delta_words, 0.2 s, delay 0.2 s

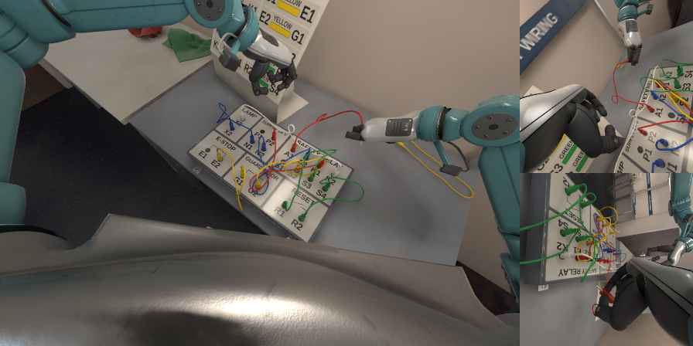R 266 373 295, 3 82 57, -100 0 6, 1, tips 18 34 106, 18 57 108, 7 44 63. L 30 295 366, 0 100 4, -94 1 -35, 11, tips 17 -29 107, 18 -66 108, 6 -43 74. Base. Camera 1353, 0 90 44, 100 0 0

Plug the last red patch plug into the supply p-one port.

R left 78 up 25 away 50 tipaway 16 cw 6 tipright 2 close 1t501506497i501494497m500500501 L left 17 up 16 away 10 tipaway 1 ccw 13 close 1t500500500i499500500m500500499 B500500500
